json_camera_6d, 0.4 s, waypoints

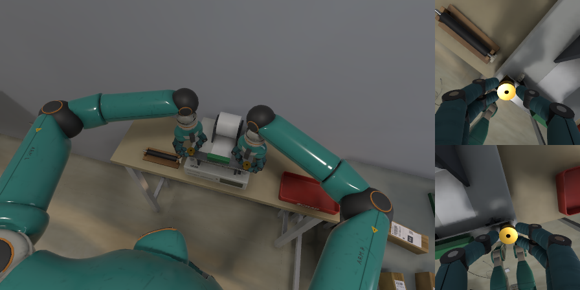R 99 64 767, -4 55 84, 88 42 -23, 24, tips 0 -21 145, 12 20 147, -12 20 146. L -92 15 790, -3 54 84, 92 -31 23, 24, tips 0 21 145, 12 -21 146, -12 -20 147. Base. Camera 1586, 4 -55 -84
{"right": {"position": [0.099, 0.064, 0.767], "rotation": [0.478, -0.723, 0.498, 0.877, 0.420, -0.232], "gripper": 0.024, "thumb": [0.000, -0.021, 0.145], "index": [0.012, 0.020, 0.147], "middle": [-0.012, 0.020, 0.146]}, "left": {"position": [-0.092, 0.015, 0.790], "rotation": [-0.388, -0.781, 0.490, 0.921, -0.311, 0.234], "gripper": 0.024, "thumb": [0.000, 0.021, 0.145], "index": [0.012, -0.021, 0.146], "middle": [-0.012, -0.020, 0.147]}, "base": [0.000, 0.000, 0.000]}

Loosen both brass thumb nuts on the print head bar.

{"right": {"position": [0.100, 0.064, 0.767], "rotation": [0.380, -0.765, 0.521, 0.924, 0.339, -0.177], "gripper": 0.006, "thumb": [0.000, -0.015, 0.144], "index": [0.012, 0.014, 0.145], "middle": [-0.012, 0.014, 0.145]}, "left": {"position": [-0.092, 0.014, 0.790], "rotation": [-0.494, -0.740, 0.456, 0.869, -0.401, 0.291], "gripper": 0.020, "thumb": [0.000, 0.021, 0.146], "index": [0.012, -0.014, 0.147], "middle": [-0.012, -0.019, 0.147]}, "base": [0.000, 0.000, 0.000]}
